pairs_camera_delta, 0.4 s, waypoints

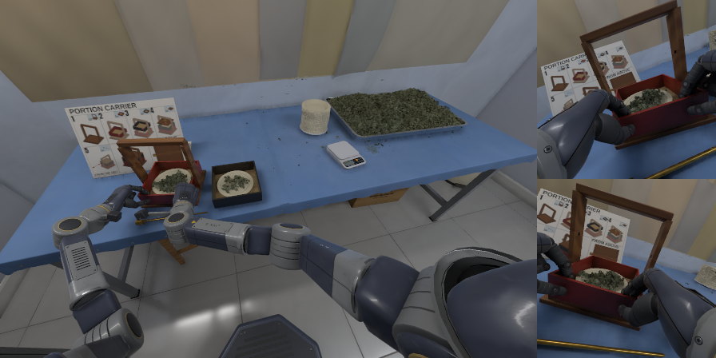R -333 66 723, -41 22 89, 6 -96 27, 2, tips 15 35 123, 24 53 125, 4 51 124, -10 43 56, -22 42 50. L -460 73 717, 32 20 93, 16 95 -26, 2, tips 16 -37 124, 22 -55 125, 8 -53 125, -10 -43 56, -22 -42 51. Base. Head -12 47. Camera 1383, 0 -68 -73

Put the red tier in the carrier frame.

R: position x=+1 y=+2 z=+2 rotation rx=+0.1 ry=+0.2 rz=+0.0 grip=+2 thumb thumb_x=+0 thumb_y=-2 thumb_z=+0 index index_x=+0 index_y=+2 index_z=+0 middle middle_x=+0 middle_y=+2 middle_z=+0 ring ring_x=+0 ring_y=-1 ring_z=+1 little little_x=+1 little_y=-1 little_z=+1 | L: position x=+1 y=+1 z=+1 rotation rx=+0.0 ry=+0.1 rz=-0.1 grip=+1 thumb thumb_x=-1 thumb_y=+2 thumb_z=+0 index index_x=+1 index_y=-2 index_z=+0 middle middle_x=-1 middle_y=-1 middle_z=+0 ring ring_x=+0 ring_y=+0 ring_z=+0 little little_x=+0 little_y=+0 little_z=+0 | base forward=+0 left=+0 turn_left=+0.0
